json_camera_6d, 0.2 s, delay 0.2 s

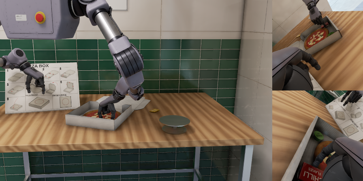R -147 148 1353, 0 97 24, -90 -11 43, 21, tips 15 21 124, 23 70 125, 5 45 63, -12 43 56, -28 39 51. L -564 4 1510, 0 97 25, -100 -3 9, 49, tips 14 -3 124, 24 -90 126, 5 -43 74, -11 -40 66, -27 -38 59. Base. Camera 506, 0 -97 -24
{"right": {"position": [-0.147, 0.148, 1.353], "rotation": [-0.441, 0.211, -0.872, -0.897, -0.109, 0.428], "gripper": 0.021, "thumb": [0.015, 0.021, 0.124], "index": [0.023, 0.070, 0.125], "middle": [0.005, 0.045, 0.063], "ring": [-0.012, 0.043, 0.056], "little": [-0.028, 0.039, 0.051]}, "left": {"position": [-0.564, 0.004, 1.510], "rotation": [-0.098, 0.245, -0.964, -0.995, -0.027, 0.095], "gripper": 0.049, "thumb": [0.014, -0.003, 0.124], "index": [0.024, -0.090, 0.126], "middle": [0.005, -0.043, 0.074], "ring": [-0.011, -0.040, 0.066], "little": [-0.027, -0.038, 0.059]}, "base": [0.000, 0.000, 0.000]}

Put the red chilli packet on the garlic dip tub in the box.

{"right": {"position": [-0.147, 0.148, 1.353], "rotation": [-0.442, 0.211, -0.872, -0.897, -0.109, 0.428], "gripper": 0.026, "thumb": [0.015, 0.018, 0.124], "index": [0.023, 0.074, 0.126], "middle": [0.005, 0.044, 0.066], "ring": [-0.012, 0.042, 0.058], "little": [-0.028, 0.039, 0.053]}, "left": {"position": [-0.564, 0.004, 1.510], "rotation": [-0.098, 0.245, -0.964, -0.995, -0.027, 0.095], "gripper": 0.048, "thumb": [0.015, -0.004, 0.124], "index": [0.024, -0.090, 0.125], "middle": [0.005, -0.043, 0.075], "ring": [-0.011, -0.039, 0.066], "little": [-0.027, -0.038, 0.059]}, "base": [0.000, 0.000, 0.000]}
